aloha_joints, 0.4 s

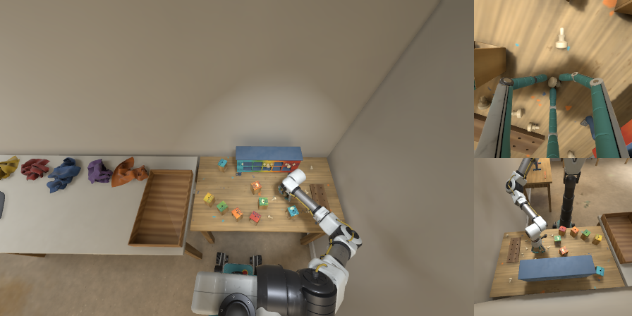R joints 37 42 -60 89 52 -78 35, 562 -293 817, 5 1 -100, 100 8 5, 30, tips 0 -21 200, 19 11 200, -18 10 200. Torso joints 529. Base. Camera 45 -4 2041, 54 5 -84, 8 -100 0
[0.651, 0.737, -1.042, 1.547, 0.902, -1.354, 0.609, 0.17, 0.000, -0.021, 0.200, 0.019, 0.011, 0.200, -0.018, 0.010, 0.200, 0.529, 0.000, 0.000, 0.000]

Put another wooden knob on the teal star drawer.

[0.650, 0.737, -1.043, 1.548, 0.900, -1.352, 0.609, 0.06, 0.000, -0.009, 0.200, 0.009, 0.005, 0.200, -0.008, 0.004, 0.200, 0.530, 0.000, 0.000, 0.000]
